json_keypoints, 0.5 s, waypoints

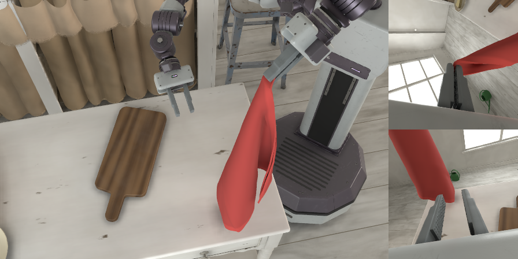R 554 -300 1028, 59 76 -26, 79 -62 0, 32. L 613 -54 1422, 74 -33 -59, -45 41 -79, 2. Camera 1166 153 2175, -43 -30 -85, -55 83 -1
{"right": {"points": [482.3, -391.0, 1059.4, 533.0, -283.6, 1028.0, 574.3, -315.8, 1028.1]}, "left": {"points": [524.1, -14.4, 1492.7, 608.0, -49.0, 1413.4, 618.0, -58.1, 1431.1]}}

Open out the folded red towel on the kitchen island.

{"right": {"points": [482.2, -390.5, 1059.9, 532.7, -283.2, 1027.9, 574.0, -315.4, 1027.9]}, "left": {"points": [524.0, -14.4, 1493.0, 608.4, -49.5, 1414.6, 617.4, -57.7, 1430.5]}}
